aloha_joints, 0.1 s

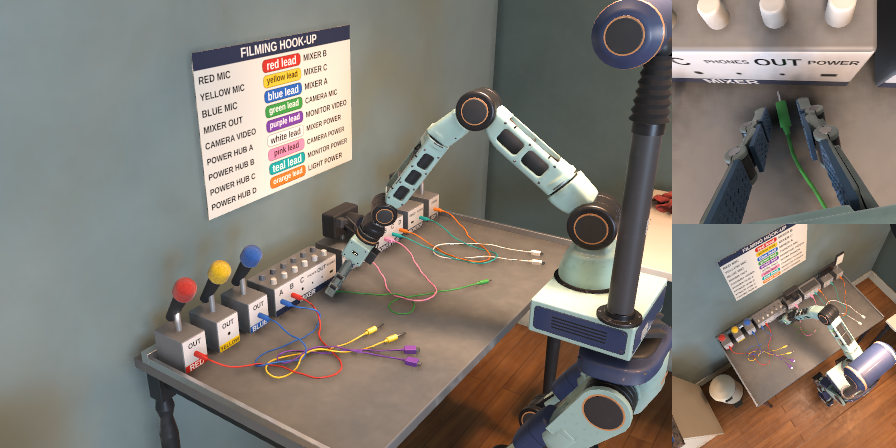R joints -8 45 6 101 -27 4 21, 655 155 25, 48 15 -86, 29 -96 0, 32. Torso joints 333. Base. Camera -370 1453 899, 57 -73 -39, -79 -61 -3
[-0.145, 0.790, 0.110, 1.763, -0.469, 0.070, 0.365, 0.23, 0.333, 0.000, 0.000, 0.000]

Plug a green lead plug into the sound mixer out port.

[-0.144, 0.790, 0.110, 1.764, -0.469, 0.070, 0.364, 0.00, 0.333, 0.000, 0.000, 0.000]
